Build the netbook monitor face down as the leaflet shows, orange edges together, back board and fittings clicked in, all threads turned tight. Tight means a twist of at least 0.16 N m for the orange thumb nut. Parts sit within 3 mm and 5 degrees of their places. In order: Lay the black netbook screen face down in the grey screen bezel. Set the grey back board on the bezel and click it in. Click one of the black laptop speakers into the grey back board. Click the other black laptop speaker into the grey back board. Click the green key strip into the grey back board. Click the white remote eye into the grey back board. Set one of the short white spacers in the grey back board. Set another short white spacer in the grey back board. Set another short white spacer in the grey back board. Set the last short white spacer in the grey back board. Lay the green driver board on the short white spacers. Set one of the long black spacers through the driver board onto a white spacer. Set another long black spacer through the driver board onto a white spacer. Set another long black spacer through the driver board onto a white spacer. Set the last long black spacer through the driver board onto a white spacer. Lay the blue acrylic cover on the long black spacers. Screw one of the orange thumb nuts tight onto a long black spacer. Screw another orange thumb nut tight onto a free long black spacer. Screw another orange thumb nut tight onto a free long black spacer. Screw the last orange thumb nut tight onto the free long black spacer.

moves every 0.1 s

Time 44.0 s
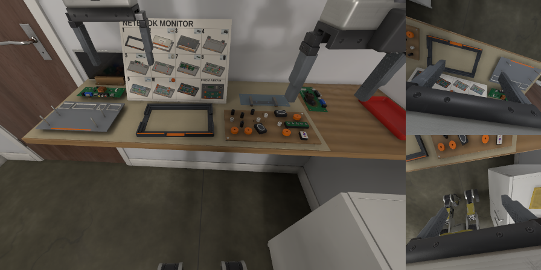C547 R551539305500600500600500502110e611496267 L456540340500600500400500498110e409497286 E499547

hold
B500500504
B500500516
B500500532
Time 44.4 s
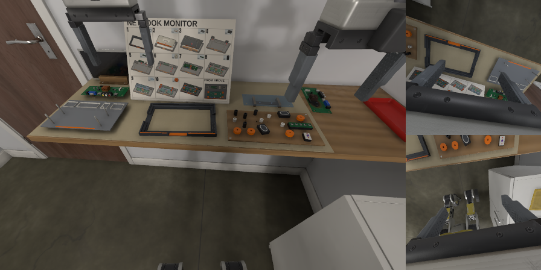C547 R551540305500600500600500502110e612496266 L456540340500600500400500498110e410497287 E499547

L498500500 B500500547
R499500500 B500500558
R499500500 B500500566
R499500501 B500500570
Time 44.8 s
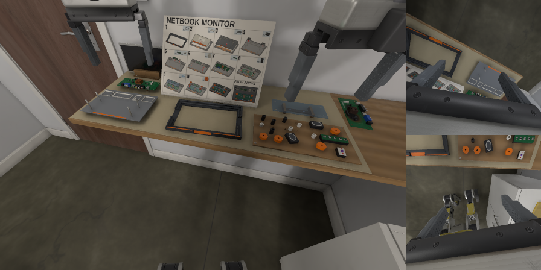C547 R551540305500600500600500502110e612496264 L455540340500600500400500498110e411497288 E499547

B500500570
L500500499 B500500566
L500500499 B500500558
B500500547
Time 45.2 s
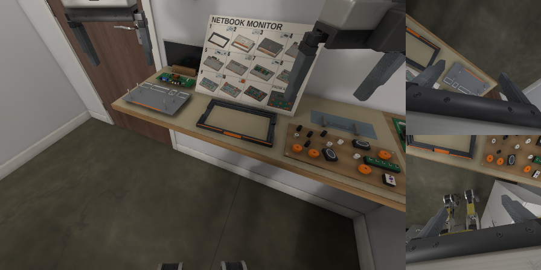C547 R551539306500600500600500502110e612496266 L455540340500600500400500498110e410497287 E499547

R501500499 B500500532
L501500501 B500500516
L502500501 B504500504
R501500500 B513500500
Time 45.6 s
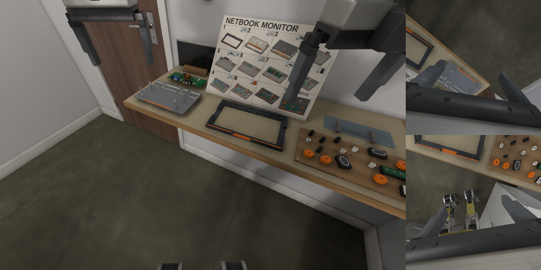C547 R551539305500600500600500502110e611496267 L456540340500600500400500498110e409497286 E499547

B526500499
R500501502 B539500500
B549500500
B557500500
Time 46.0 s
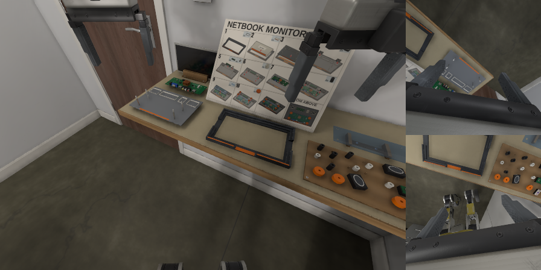C547 R551539305500600500600500502110e611496264 L456540340500600500400500498110e409497283 E499547

B561500500
B563500500
B563500500
B559500500
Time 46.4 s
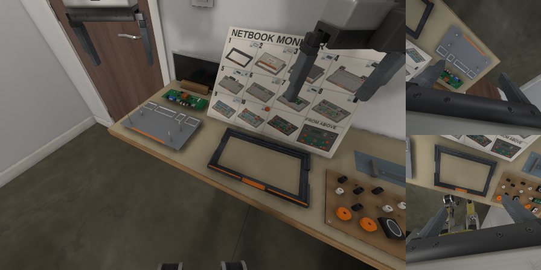C547 R551540305500600500600500502110e611496264 L456540340500600500400500498110e409497283 E499547

B552500500
B543500500
B532500500
B520500500
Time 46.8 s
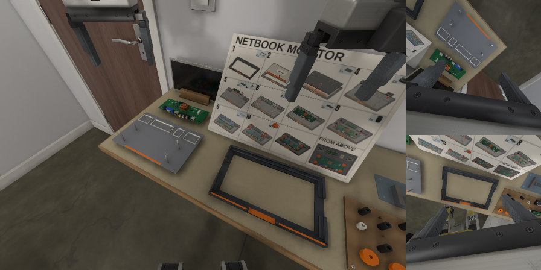C547 R551540305500600500600500502110e611496266 L456540340500600500400500498110e409497284 E499547

B507500499
B500500492
B498500480
L501500500 B500500466
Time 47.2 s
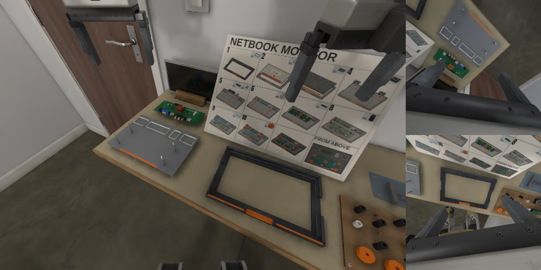C547 R551539305500600500600500502110e611496269 L456540340500600500400500498110e408497285 E499547

B501500454
R501500500 L502500500 B501500444
R501500499 B500500436
R501500499 B500500429
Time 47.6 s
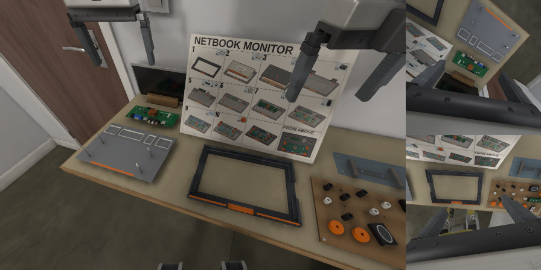C547 R551540305500600500600500502110e610496270 L456540340500600500400500498110e408497284 E499547

L500500501 B500500425
L500500501 B500500424
B500500426
B500500430
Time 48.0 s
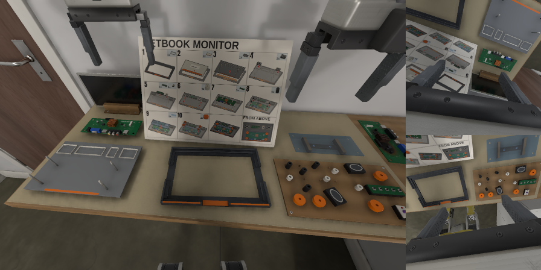C547 R551540305500600500600500502110e610497270 L456540340500600500400500498110e408497284 E499547

B500500437
B500500445
B500500456
L499500500 B500500468
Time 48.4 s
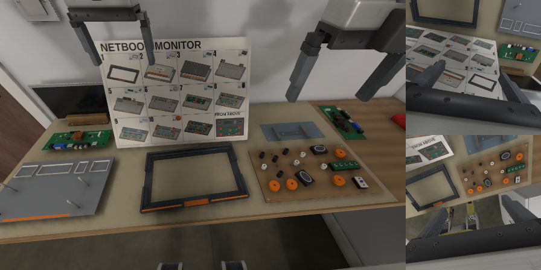C547 R551540305500600500600500502110e611497268 L456540340500600500400500498110e409497285 E499547

B500500481
R499500501 L498500499
hold
R499500500
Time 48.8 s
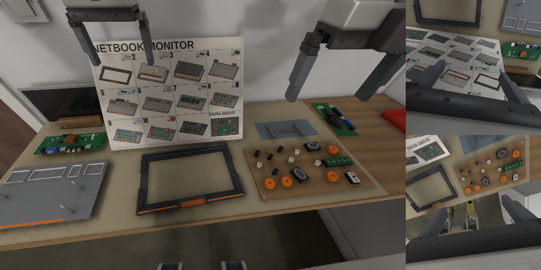C547 R551540305500600500600500502110e612496267 L456540340500600500400500498110e409497286 E499547

hold
R500500500
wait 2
E502500
E512500
E521501
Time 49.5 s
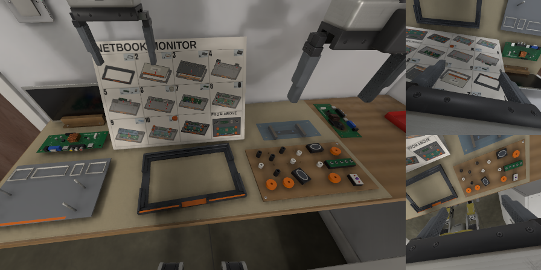C547 R553540304500600500600500500110e612496265 L459540341500600500400500500110e411497288 E500547

E522501
hold
hold
hold
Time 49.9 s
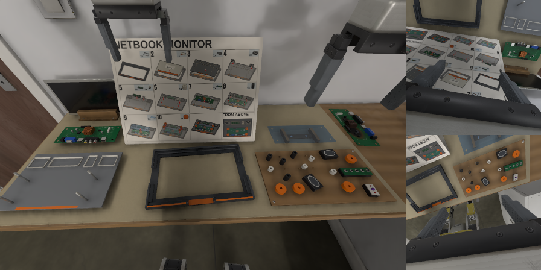C547 R558539301500600500600500493110e614496257 L466540343500600500400500507110e415497294 E504547

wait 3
L499500500500499500500
L494502500500496500500
L487504501500491499496
L476507503500482498500
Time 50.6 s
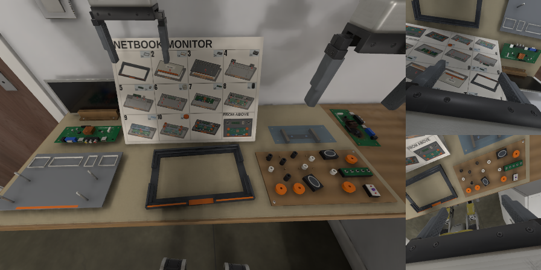C547 R558539301500600500600500493110e614496257 L463540343500600500400500500106e413497293 E504547

L465509503500473497486
L455512504501466497500
L450514505502462497481
L448514505502461497500e470509479
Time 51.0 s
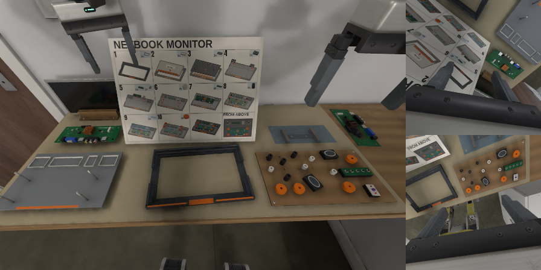C547 R558539301500600500600500493110e614496257 L445545345504600503411505454073e400502287 E504547

L447514505502461497480e473508478
L447514505502461498500
L447515506503461498481
L448515507503461499500
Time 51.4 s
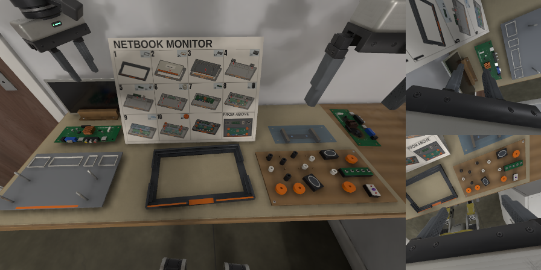C547 R558539301500600500600500493110e614496257 L422552348505599509452511413034e389506278 E504547

L450514508503463499490
L458512512503469500500
L468511516502477500500
L481509523501486500500
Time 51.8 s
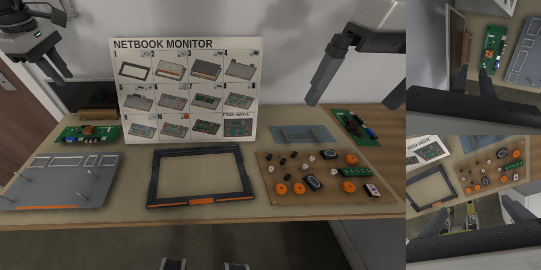C547 R558539301500600500600500493110e614496257 L404557353501599514497514401024e386510275 E504547

L491507528501494500500e516497520
L497505529501498501500
L499504526501500501497
L500503518500500500497
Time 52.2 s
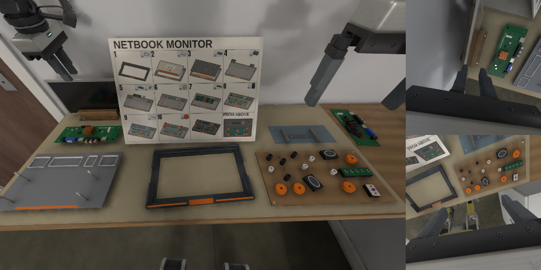C547 R558539301500600500600500493110e614496257 L401560364499599515503515401021e393510285 E504547

L500502511
L500500505
hold
hold
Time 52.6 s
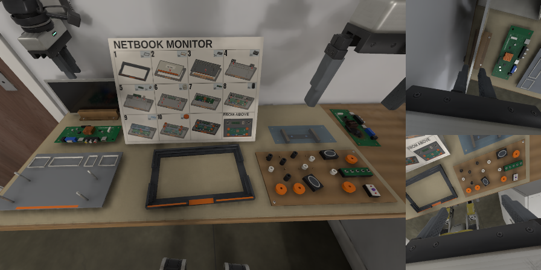C547 R558539301500600500600500493110e614496257 L401560367500599515503515401021e396510287 E504547

hold
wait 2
L501503501498500500500
L502506501496500500500
L503510502494500500500
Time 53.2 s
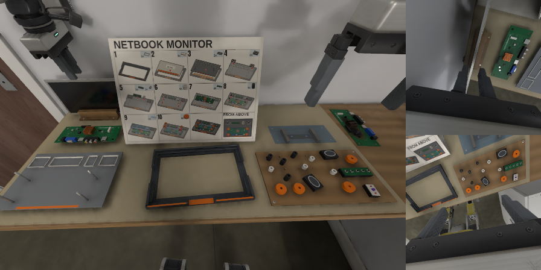C547 R558539301500600500600500493110e614496257 L402561368500599512503512401021e398511289 E504547

L503512502492500500500
L503513502493501500500
L502512501496500500500
L501509500498500500500
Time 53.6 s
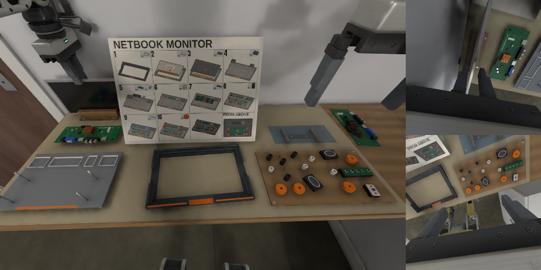C547 R558539301500600500600500493110e614496257 L403567368500600503503503400021e403514294 E504547

L500506500
hold
hold
L499500500500500500490
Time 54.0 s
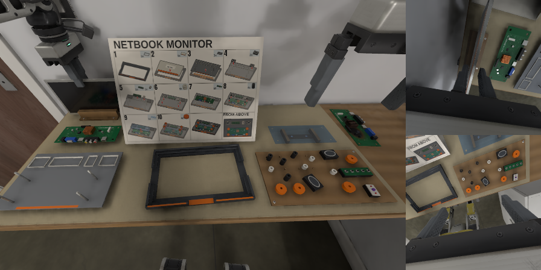C547 R558539301500600500600500493110e614496257 L403568368500600502503502400021e404515295 E504547

hold
L500500500
hold
L500499500500500500489
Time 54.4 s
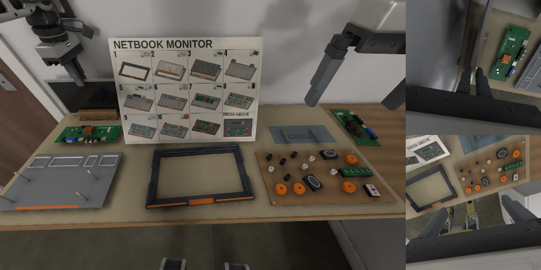C547 R558539301500600500600500493110e614496257 L403568368500600502503502400004e404515295 E504547

hold
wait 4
L501498500
L501495500
L500491500
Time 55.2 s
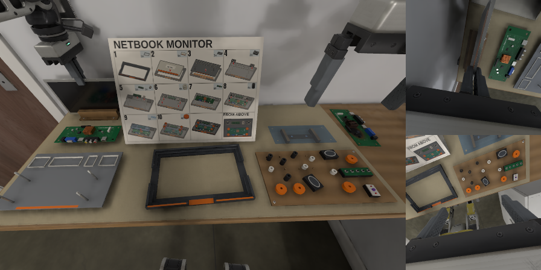C547 R558539301500600500600500493110e614496257 L403568368500600502503502400004e404514295 E504547

L499487499501500500500
L500485497502500500500
L500483495503500500500
L500483491505500500500
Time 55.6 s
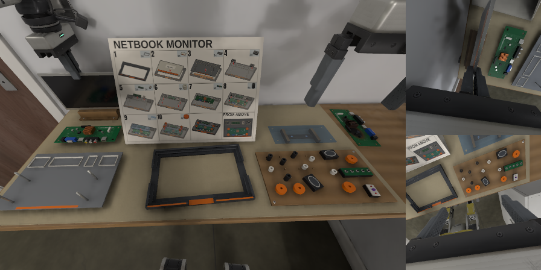C547 R558539301500600500600500493110e614496257 L403562367500600505503505400004e402511293 E504547

L500483487507500500500
L499486479507500500500
L499489472505500500500
L499494466e473499466
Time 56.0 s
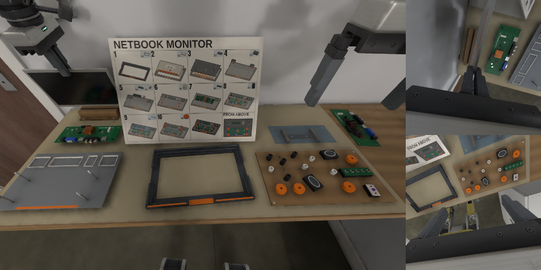C547 R558539301500600500600500493110e614496257 L402556359499599514503514401004e390509280 E504547

L500497462501500500500e475502466
L501499458501500500500e475509464
L501501454e476515463
L502502452500500499500e478519462
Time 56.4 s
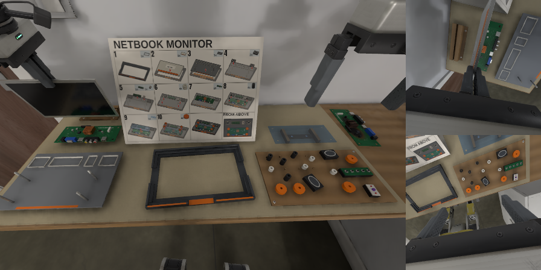C547 R558539301500600500600500493110e614496257 L402555341499599516503516401004e379512265 E504547

L503502453
L508502457501500500500
L515501463
L527501474502500500500
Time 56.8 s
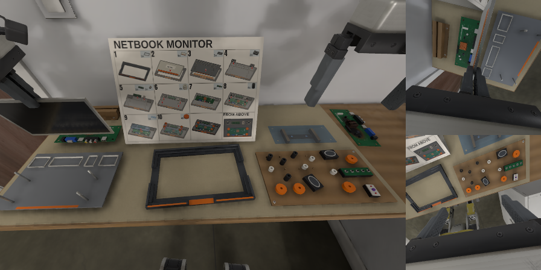C547 R558539301500600500600500493110e614496257 L406556322499598518503518402004e373521251 E504547

L537501484503500500500
L544501491503500500500
L547501494503500500500
L548501496504500500500e511475520
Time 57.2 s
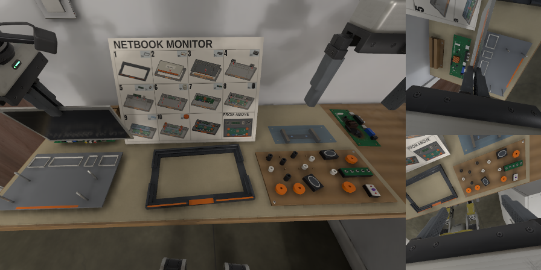C547 R558539301500600500600500493110e614496257 L424557317499597523503523403004e374518255 E504547

L548501496504501500500
L548500496504501500500
L549501496504500499500
L549500496504500499500
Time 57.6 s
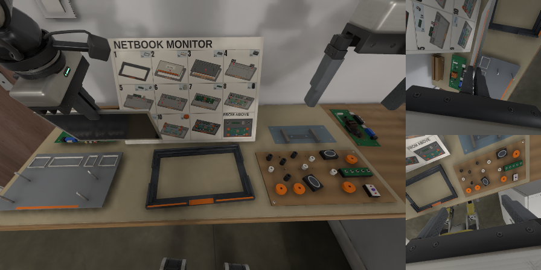C547 R558540301500600500600500493110e614496257 L445557315499596529503529404004e381507266 E504547

L548500495504500500500e531471530
L548501495505500500500e536471529
L546503494507500500500e539474527
L543505491508499500500
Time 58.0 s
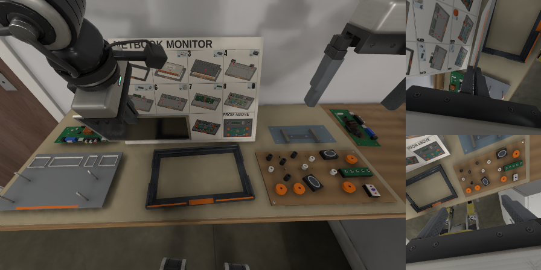C547 R558540301500600500600500493110e614496257 L465558313498593537503537407004e396495279 E504547

L541507488510498500500
L540509486512498500500
L538511485513498500500
L536511484513498500500e565484515
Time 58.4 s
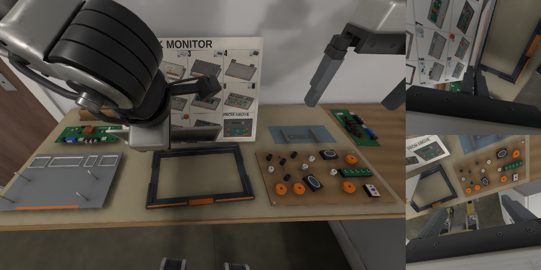C547 R558540301500600500600500493110e614496257 L483562307497585552505552415004e419486289 E504547

L533512485512498500500e568488510
L527514488511499501500
L521516490509499501500
L514516493508499500500
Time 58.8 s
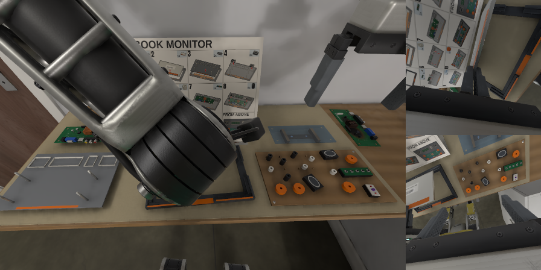C547 R558539301500600500600500493110e614496257 L495569302494576565506565424004e446484293 E504547

L509515495506500500500
L505512497504500500500
L503508498503500500500
hold
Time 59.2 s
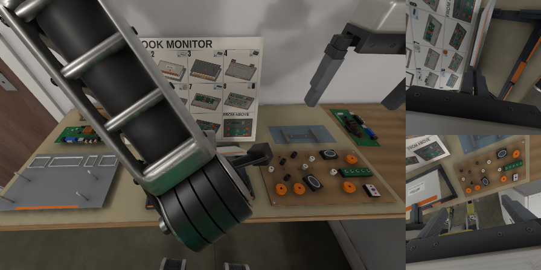C547 R558540301500600500600500493110e614496257 L498574300494571570506570429004e457487294 E504547

hold
hold
L500502500
L500504500
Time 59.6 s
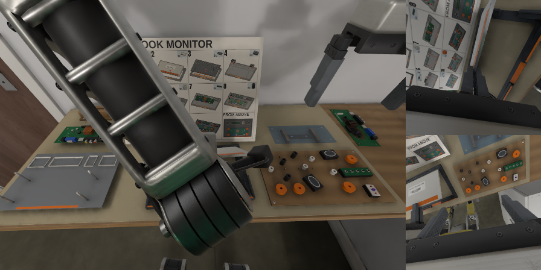C547 R558540301500600500600500493110e614496257 L498575300495571570506570429004e458487294 E504547

L500506500
L499506500501499501500
L499505499
L500504499500500500510
